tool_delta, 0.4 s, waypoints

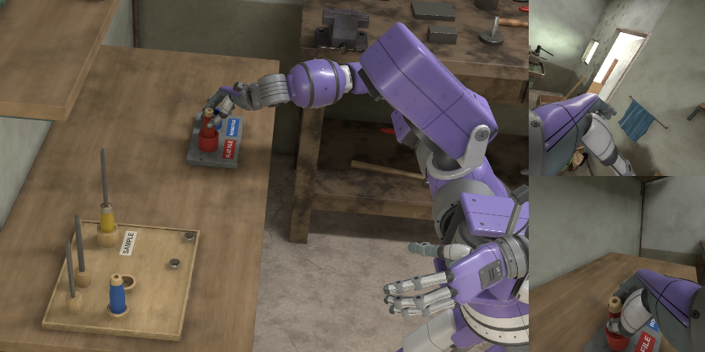R -64 1183 1737, -58 80 -13, -27 -4 96, 20, tips 16 29 124, 24 62 125, 6 65 125, -10 43 56. L 261 835 863, -85 38 37, 43 7 90, 96, tips 15 12 123, 21 -106 124, 4 -106 125, -13 -107 122. Base. Camera 1291, 4 61 79, 100 -6 0

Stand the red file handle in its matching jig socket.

R493498509500500500485t501515496i499493498m500491497r500500500 L500500500 B500500500
